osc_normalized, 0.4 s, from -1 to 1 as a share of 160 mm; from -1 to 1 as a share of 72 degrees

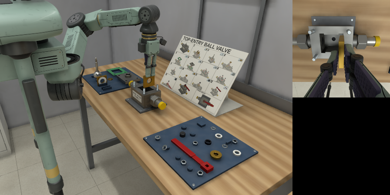R 588 -11 163, 0 1 -100, 0 -100 -1, 11. Base. Camera 73 -834 534, 46 76 -46, 85 -52 0

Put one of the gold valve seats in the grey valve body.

[-0.001, 0.001, -0.089, 0.000, 0.000, 0.000, 0.86, 0.000, 0.000, 0.000]
